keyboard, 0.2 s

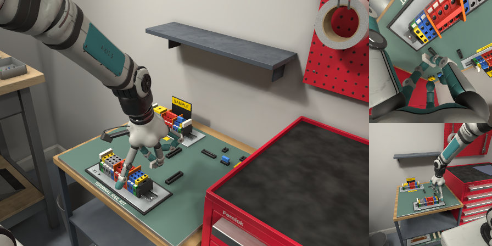R -59 533 723, 19 96 21, 64 -29 72, 104, tips 0 -126 121, 10 -3 149, 16 22 108, -16 22 108, -11 -3 149. Base. Camera 650, 1 50 86, 100 -3 0

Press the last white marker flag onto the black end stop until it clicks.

> a20 f10 s19 x1
